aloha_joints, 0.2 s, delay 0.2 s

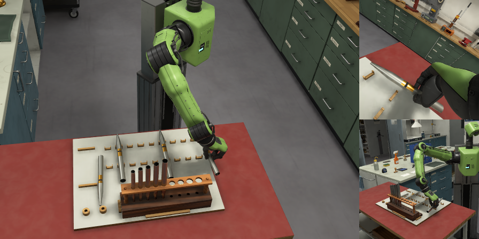R joints -48 132 99 32 85, 451 -322 980, -15 -5 -99, 48 87 -11, 14, tips 15 31 124, 24 60 125, 6 60 125, -9 37 63. Torso joints 729. Base. Camera 1004 -1249 2167, -45 57 -68, 75 66 6
[-0.843, 2.310, 1.725, 0.561, 1.477, 0.15, 0.015, 0.031, 0.124, 0.024, 0.060, 0.125, 0.006, 0.060, 0.125, -0.009, 0.037, 0.063, 0.729, 0.000, 0.000, 0.000]

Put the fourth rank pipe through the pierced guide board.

[-0.796, 2.293, 1.672, 0.716, 1.504, 0.00, 0.017, 0.056, 0.115, 0.022, 0.047, 0.120, 0.006, 0.049, 0.120, -0.009, 0.037, 0.063, 0.729, 0.000, 0.000, 0.000]
